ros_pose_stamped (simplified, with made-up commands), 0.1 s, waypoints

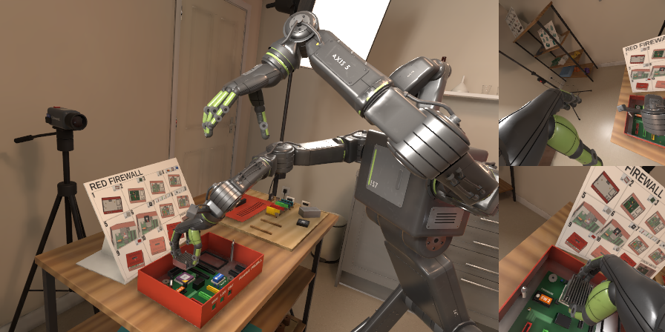R 654 -46 90, 3 13 -99, 68 -73 -7, 44, tips 15 17 124, 24 76 126, 6 76 125, -10 43 56, -22 42 51. L 579 124 478, 0 0 -100, -100 0 0, 96, tips 15 12 123, 21 -106 124, 4 -106 125, -13 -107 122, -28 -104 102. Base. Camera 708 723 568, -25 -93 -25, -97 23 11
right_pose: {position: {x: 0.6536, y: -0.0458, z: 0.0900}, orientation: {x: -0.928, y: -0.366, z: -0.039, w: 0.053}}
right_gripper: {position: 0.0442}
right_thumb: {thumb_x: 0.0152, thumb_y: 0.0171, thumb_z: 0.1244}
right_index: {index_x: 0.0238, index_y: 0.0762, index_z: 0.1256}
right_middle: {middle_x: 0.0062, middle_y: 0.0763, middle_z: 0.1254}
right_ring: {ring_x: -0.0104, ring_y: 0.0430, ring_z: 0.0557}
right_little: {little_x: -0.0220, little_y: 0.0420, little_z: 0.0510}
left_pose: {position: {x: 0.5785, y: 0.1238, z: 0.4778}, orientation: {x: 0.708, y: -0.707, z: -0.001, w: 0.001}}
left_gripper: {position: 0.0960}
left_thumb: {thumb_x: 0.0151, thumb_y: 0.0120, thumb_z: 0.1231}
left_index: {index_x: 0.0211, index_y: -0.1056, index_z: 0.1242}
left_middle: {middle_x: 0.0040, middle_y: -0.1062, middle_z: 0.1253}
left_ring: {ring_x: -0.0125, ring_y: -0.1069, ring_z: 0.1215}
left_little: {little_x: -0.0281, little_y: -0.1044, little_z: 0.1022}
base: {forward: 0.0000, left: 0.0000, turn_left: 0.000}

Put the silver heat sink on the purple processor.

right_pose: {position: {x: 0.6541, y: -0.0482, z: 0.0613}, orientation: {x: -0.928, y: -0.367, z: -0.043, w: 0.052}}
right_gripper: {position: 0.0303}
right_thumb: {thumb_x: 0.0173, thumb_y: 0.0461, thumb_z: 0.1174}
right_index: {index_x: 0.0224, index_y: 0.0613, index_z: 0.1227}
right_middle: {middle_x: 0.0057, middle_y: 0.0624, middle_z: 0.1213}
right_ring: {ring_x: -0.0106, ring_y: 0.0433, ring_z: 0.0555}
right_little: {little_x: -0.0214, little_y: 0.0412, little_z: 0.0513}
left_pose: {position: {x: 0.5780, y: 0.1218, z: 0.4784}, orientation: {x: 0.707, y: -0.707, z: -0.001, w: 0.000}}
base: {forward: 0.0000, left: -0.0001, turn_left: 0.000}
